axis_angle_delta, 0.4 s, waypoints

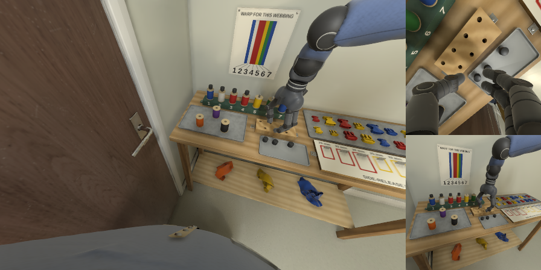R 654 -166 95, 0 1 -100, -78 -63 0, 35, tips 0 -29 176, 15 28 178, -15 28 178. Base. Camera 130 17 542, 63 19 -76, 28 -96 0

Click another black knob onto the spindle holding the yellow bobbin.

position: -3.3 -2.6 -3.2; rotation: 0.01 0.05 1.00 7.1; gripper: 3.5; thumb: 0.0 0.0 0.0; index: 0.0 0.0 0.0; middle: 0.0 0.0 0.0
base: 0.0 0.0 0.0
